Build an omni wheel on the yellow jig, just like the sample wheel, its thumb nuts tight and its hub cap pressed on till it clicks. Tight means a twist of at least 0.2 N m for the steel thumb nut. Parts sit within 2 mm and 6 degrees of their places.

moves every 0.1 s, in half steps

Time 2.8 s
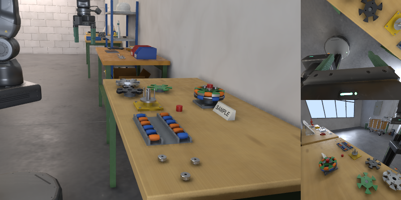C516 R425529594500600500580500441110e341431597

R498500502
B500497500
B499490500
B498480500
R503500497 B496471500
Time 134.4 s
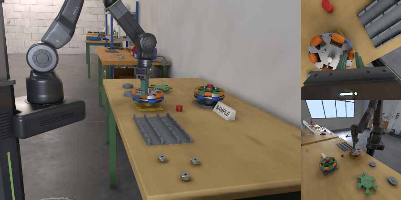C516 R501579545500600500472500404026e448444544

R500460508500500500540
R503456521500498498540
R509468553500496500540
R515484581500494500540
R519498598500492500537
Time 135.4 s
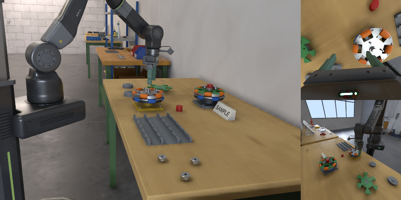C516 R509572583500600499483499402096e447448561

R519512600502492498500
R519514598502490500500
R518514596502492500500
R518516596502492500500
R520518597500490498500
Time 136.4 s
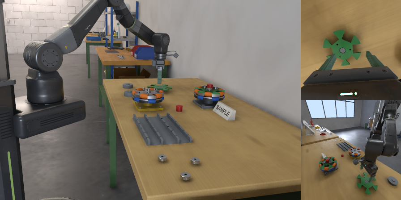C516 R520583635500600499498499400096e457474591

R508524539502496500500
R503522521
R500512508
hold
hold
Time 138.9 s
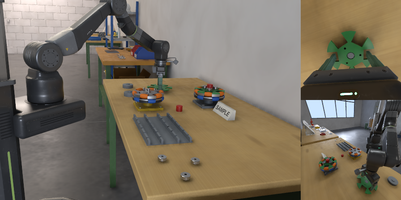C516 R521593641500600500501500400096e459482596

hold
hold
hold
hold
hold
R498492498
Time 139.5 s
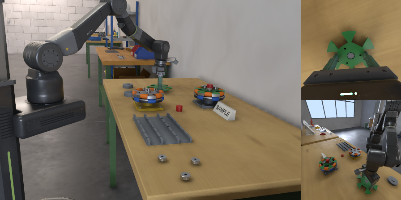C516 R521593641500600500501500400080e459482596

R498486498
R498478500
R498474498
R497468485500502500500
R493460468500504500500
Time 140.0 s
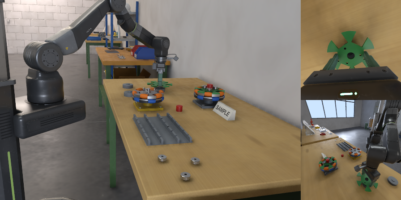C516 R521587638500600500500500400080e458478594

R487454440500506500500
R482454416500508500500
R481460402500510500500
R479464399500512500500
R480468397498512500500
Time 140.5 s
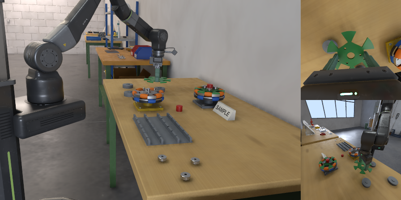C516 R516576615500600501491501400080e453462580

R478472395498510500500
R478476395500510502500
R479478393500512502500
R479480393498512500500
R476484394498510500500
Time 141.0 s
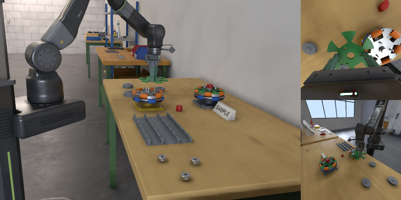C516 R510571586500600500481500402080e448449563

R476488394500510500500
R478492397500510500500
R481500408498510500500
R484508425498508500500
R488514450
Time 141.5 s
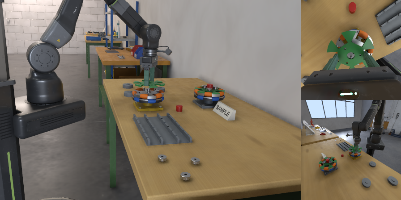C516 R505571562500600500473500404080e444444551

R492516472500502500500
R495512487
hold
hold
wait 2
R498502502
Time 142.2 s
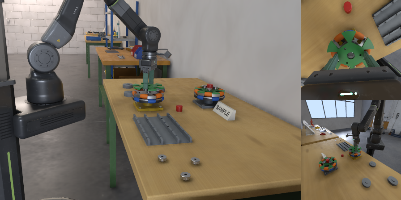C516 R505573559500600500473500404080e446444550

R500508502500502500500
R498512500
R498514500
R498512500500496500500
R498510500500494500500
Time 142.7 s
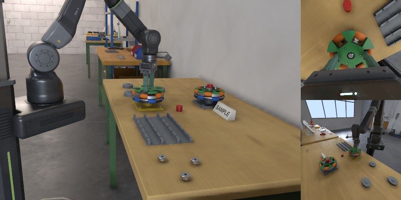C516 R505577560500600500473500404080e448446551

R498508500500496498500
R498508500
R498506500500504500500
R498506500500510500500
R498506500500504500500
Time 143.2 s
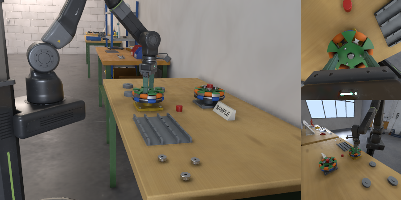C516 R505578560500600500471500404080e449446551

R498504500500496500500
R498504500
R498502500500500500500
R498500500
hold
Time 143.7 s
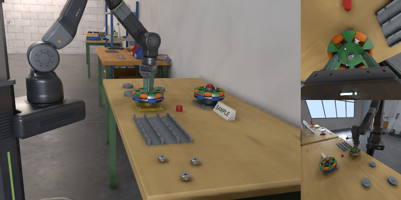C516 R505580560499600500472500404080e450447552

hold
R498500500500500498514
R498500500500500498505
hold
hold
hold
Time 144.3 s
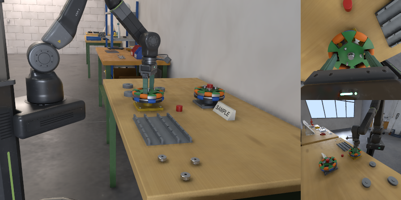C516 R505579560500600500472500404084e450447552

hold
hold
hold
R498492500
R498484500
R498476500
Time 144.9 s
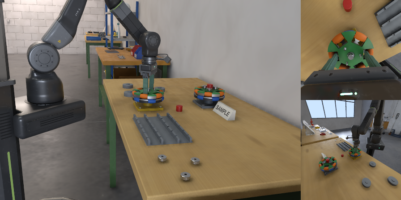C516 R505578560500600500472500404085e449446551

R499472496500500500460
R499470477500492500500
R502470453500482500500
R504480425500472500500
R507488403500466500500
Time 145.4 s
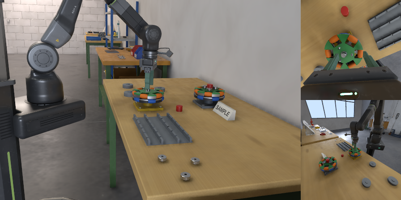C516 R506571550500600501485501401066e445443545

R509496393498462500500
R509500393498460500500
R507504393498460500500
R507504393498460500500
R509506393498458500500
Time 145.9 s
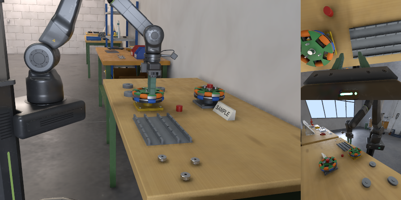C516 R508572521500600500522500402045e448443532

R509508393498456500500
R509510393498456500500
R507510393500458500500
R507512393500456500500
R509514393498456500500
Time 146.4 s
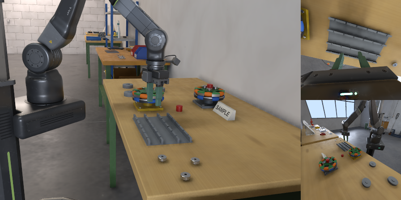C516 R511575491500600501559501419045e455447517

R509514395498456500500
R509514395498456500500
R509516395498458500500
R509518395498458500500
R509520395498458500500
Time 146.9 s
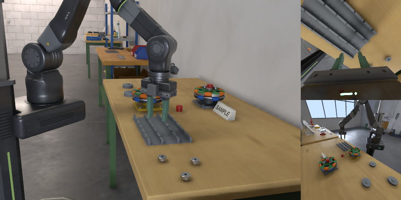C516 R513579462500600500586500449045e461454501

R508522397498460500500
R508524399500460500500
R509524402500462500500
R507526413498468498500
R505528431498474498500
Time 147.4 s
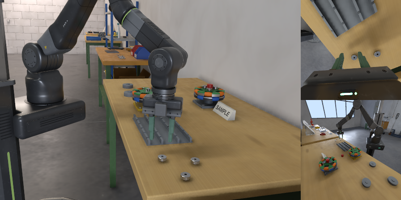C516 R515586435500600501598500483045e466466484

R504526456498482500500
R503522476498488500500
R502512490
R498502498500498500500
hold
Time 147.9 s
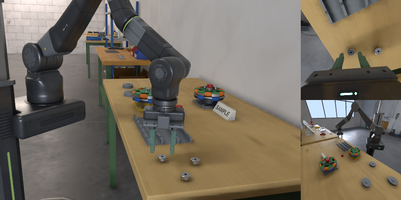C516 R516591428500600500600500493045e468471480

hold
hold
hold
R501498504
R501498506
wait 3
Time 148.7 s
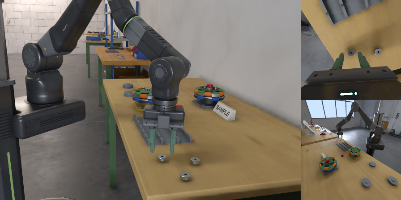C516 R516591429500600500600500493045e468471480

R502508502
R502516502
R502518502
R500514502
R500510502
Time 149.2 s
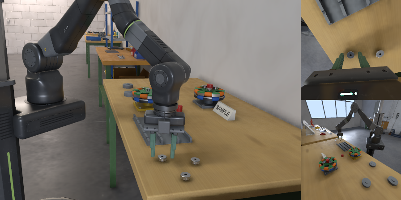C516 R516595429500600500600500493045e470473479

R498506502
hold
hold
R500498502500500500474
hold
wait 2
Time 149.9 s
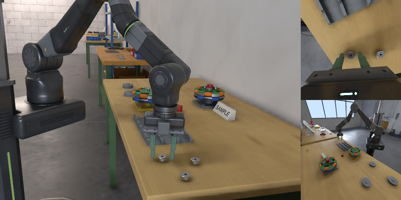C516 R516595429500600500600500493035e470474479

hold
hold
hold
R500498502498500500493
hold
hold
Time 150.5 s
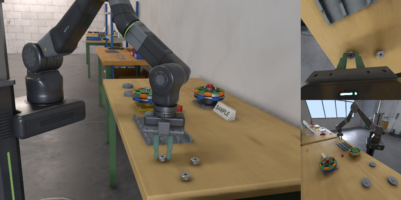C516 R517595429500600500600500493025e470474479

hold
R498492500
R497484503500498500500
R497476516500494500500
R497470532500486500500
R493464558500476500500
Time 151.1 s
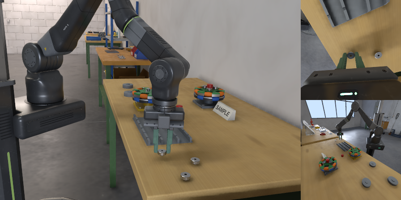C516 R516591432500600500600500498025e468470482

R488462581500468500500
R485464595500464500500
R486468601502462500500
R486472601502460500500
R485474603500458500500
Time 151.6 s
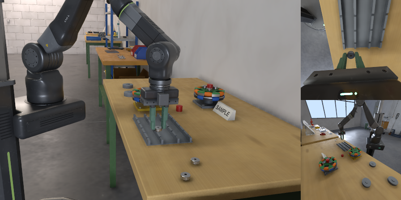C516 R513582457500600500595500532025e462457497

R485476603500458500500
R485476603502458500500
R485478603502458500500
R485478603500456500500
R485480605500456500500
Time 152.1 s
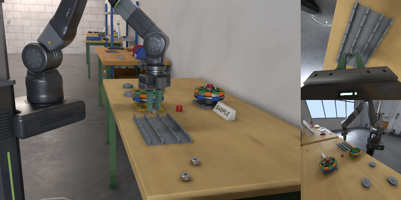C516 R510576485500600499574500567025e455448514

R485482605502456500500
R485482603502456500500
R485482603500456500500
R485484605500456500500
R485484605502458500500
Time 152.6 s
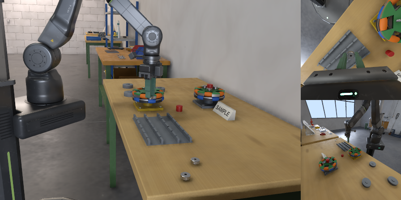C516 R506572514500600499540501592025e448442529

R485486603502458500500
R485488603502458500500
R483490605502458500500
R485490605502460500500
R485492603500460500500
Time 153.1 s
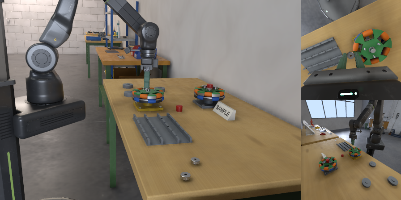C516 R503569542500600500502500600025e442440541

R486496601500462500500
R486502589502468500500
R490506574502474500500
R493512550502482500500
R495516530502488500500
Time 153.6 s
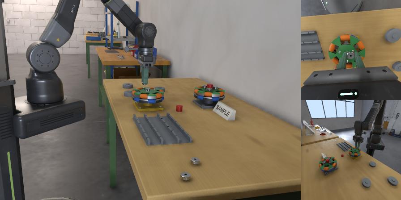C516 R500570564500600499474501597025e441442550

R497510512
hold
hold
hold
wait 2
R497498497
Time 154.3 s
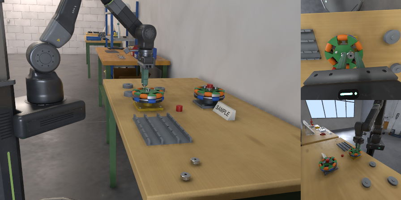C516 R500571565500600500472500596025e441442551

hold
hold
hold
R498502500
R498508500
R498508500500498500500
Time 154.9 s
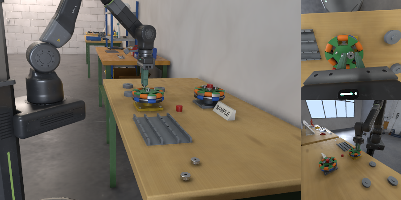C516 R500572565500600500472500596025e442443552

R498508498
R498508498
R498508500
R498504500
R498504500
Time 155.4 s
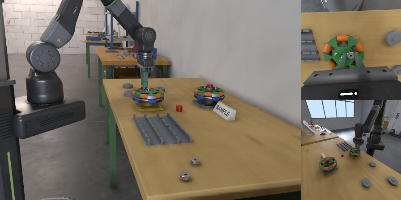C516 R500575565500600500471500596025e443444552

hold
hold
R498500498498544498500
R498500498498588498500
R498500498500602500500
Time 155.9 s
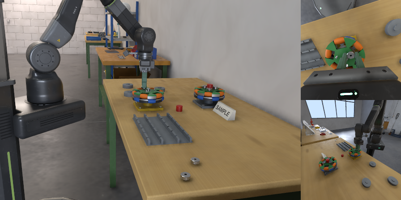C516 R500575565500600500503500600025e443444552

R498500498500602500500
R498500498500604500500
R498500498500604500500
R498500498500604500500
R498500498498604500500
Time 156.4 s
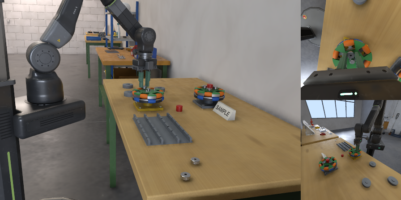C516 R500575565500600500584500554025e443444552

R498500500498604500500
R498500500500604500500
R498500502500604500500
R498500502500604498500
R498500502500604498500
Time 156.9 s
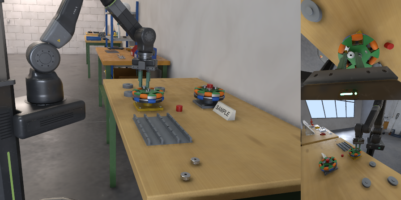C516 R500575565500600499592500460024e443444553

R500500500500604500500
R500500500500602500500
R500498500500602498500
R500498500500604498500
R500498500500604498500
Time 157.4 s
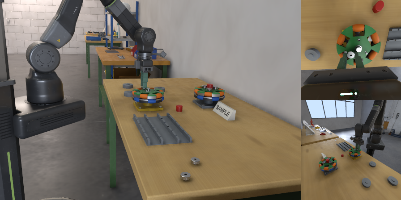C516 R499575565500600500518500402024e443444553

R500498500500604498500
R500498500500604498500
R500498498500604498500
R500498498500604498500
R500498498500604500500
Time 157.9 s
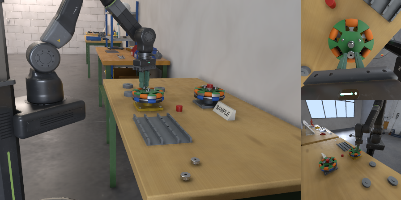C516 R499575565500600500429500430024e443444553

R500498498500604500500
R500498498500604498500
R498498498498604498500
R498498498498604500500
R499498496500602500500
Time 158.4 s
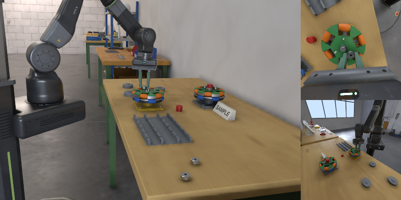C516 R500575565500600500402500520024e444444553

R499498496500602498500
R499498496500596500514
R497498497498562500508
hold
hold
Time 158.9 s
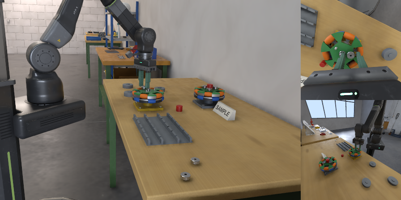C516 R500575565500600500435500576038e443444553

hold
hold
hold
hold
R498500500500454500500
R498500500500408500500
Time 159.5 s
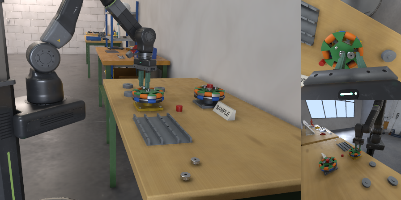C516 R500575565500600499425500566032e443444553

R498498500500390500500
R498498500500390500500
R498498500500390500500
R498498500500388502500
R498498498500388502500
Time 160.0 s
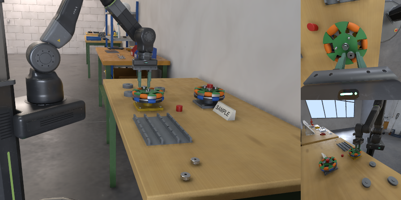C516 R500575565500600499405500469032e443444553

R498500498500390500500
R498500500502390500500
R498498502500388500500
R498498500500388500500
R498498500500390500500
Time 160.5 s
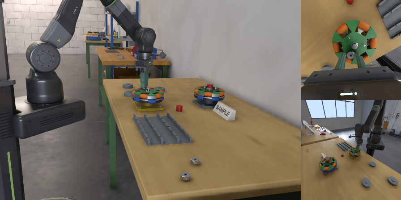C516 R500575565500600500480500402032e443444553

R498498500500390500500
R498498500500390500500
R498500500500390500500
R498500500500388500500
R498498500500388500500
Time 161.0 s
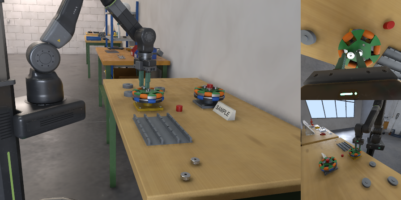C516 R500575565500600500574500433032e444444552

R498498500500390500500
R498498500500390500500
R498498500498388500500
R498498500500388500500
R498500500500390500500
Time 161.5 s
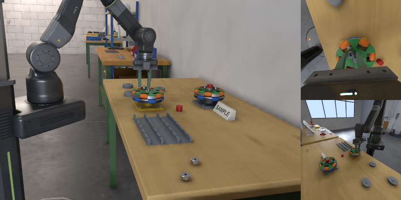C516 R500575565500600500595500531032e444444553

R498500500500390500500
R498498500500390500500
R498498500500390500500
R498498500500396500500
R498500500500434500500
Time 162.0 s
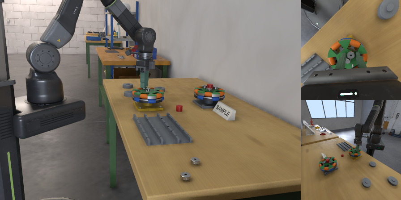C516 R500575565500600499523501597032e444444553

hold
hold
R498498500502500500486
hold
hold
